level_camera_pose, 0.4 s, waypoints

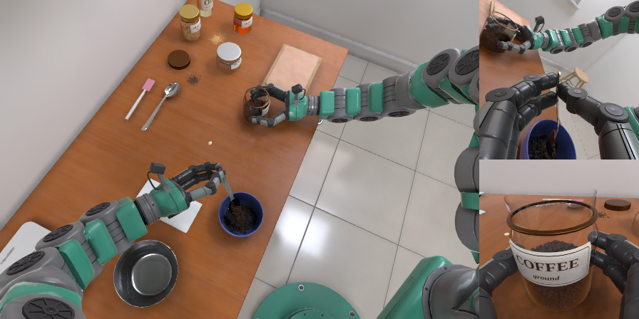R 86 731 504, -98 16 7, 7 0 100, 68, tips 0 -46 146, 12 38 146, -12 39 147. L -15 613 242, 82 17 55, 52 -60 -60, 0, tips 0 5 145, 12 -8 146, -12 -8 145. Camera 774, 5 91 41, 100 -6 0
R521683376402516507507500600068t500500500i500500500m500500500 L496653310582517555552440440000t500500500i500500500m500500500

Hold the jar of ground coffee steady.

R521683376402516507507500600053t500514499i500489499m500489499 L500651305580517557559457431000t500473483i500524487m500525486
